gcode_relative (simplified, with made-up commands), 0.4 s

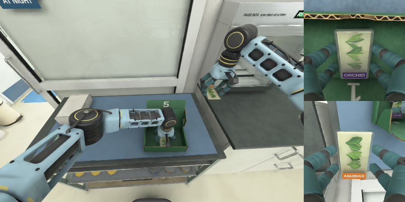R 530 -275 1196, 5 0 -100, -1 100 0, 54, tips 19 -35 131, 19 36 131, -19 35 131, -19 -36 131. L 441 -73 909, 5 0 -100, -1 100 0, 55, tips 18 35 131, 19 -36 131, -19 -35 131, -19 35 131. Base. Head 0 45. Camera 137 -2 1523, 71 0 -71, 0 -100 0

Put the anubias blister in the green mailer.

T1 G91 G1 X0.0 Y0.0 Z0.0 A0.0 B0.0 C0.0 S39.6
T2 G91 G1 X0.1 Y-0.1 Z-0.8 A0.2 B0.2 C-0.1 S57.3
T2 M100 (thumb) 0.0 5.0 0.7
T2 M100 (index) 0.0 -8.6 1.1
T2 M100 (middle) 0.0 -8.5 0.9
T2 M100 (ring) 0.0 8.9 0.9
